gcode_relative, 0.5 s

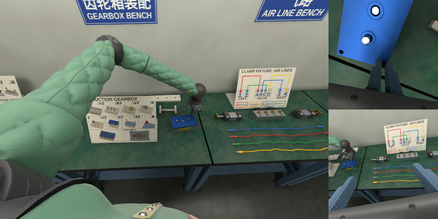R 421 -583 1372, 77 40 -50, 46 -89 1, 110. L 770 -7 887, 0 0 -100, 86 51 0, 8. Base. Head 16 47. Camera 138 17 1586, 65 19 -74, 28 -96 -1

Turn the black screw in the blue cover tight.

T1 G91 G1 X-0.4 Y0.0 Z0.2
T2 G91 G1 X-0.1 Y0.0 Z0.3 A0.1 B0.1 C0.0 S23.5
